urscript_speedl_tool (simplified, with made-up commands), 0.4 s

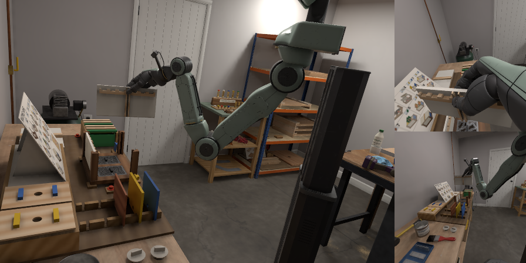R -258 233 1212, -70 69 -19, -29 -3 96, 9, tips 20 41 148, 29 69 150, 5 69 150, -16 70 145. Base. Camera 679, 4 29 96, 99 -15 0

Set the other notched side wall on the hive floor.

speedl(in_tool([-0.097, 0.165, 0.050, -0.50, -0.03, 0.49]), a=5)
rq_move(255)
set_thumb([0.000, 0.000, 0.000])
set_index([0.000, 0.000, 0.000])
set_middle([0.000, 0.000, 0.000])
set_ring([0.000, 0.000, 0.000])
set_base([0.000, 0.000, 0.000])
